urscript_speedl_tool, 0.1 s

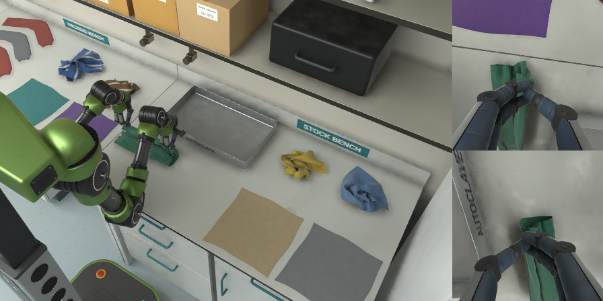R -236 1354 1153, 0 100 0, -54 0 -84, 0, tips 0 -4 145, 12 1 145, -12 3 147. L -433 1354 1278, 0 100 0, 50 0 86, 0, tips 0 2 145, 12 -5 147, -12 -2 147. Base. Camera 1437, -1 77 64, 100 1 0

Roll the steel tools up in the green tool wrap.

speedl(in_tool([-0.001, 0.055, -0.031, 0.00, 0.00, 0.00]), a=5) # right
rq_move(255) # right
set_thumb([0.000, 0.000, 0.000]) # right
set_index([0.000, 0.000, 0.000]) # right
set_middle([0.000, 0.000, 0.000]) # right
speedl(in_tool([0.002, -0.059, -0.033, 0.00, 0.00, 0.00]), a=5) # left
rq_move(254) # left
set_thumb([0.000, 0.000, 0.000]) # left
set_index([0.000, 0.000, 0.000]) # left
set_middle([0.000, 0.000, 0.000]) # left
set_base([0.000, 0.000, 0.00])
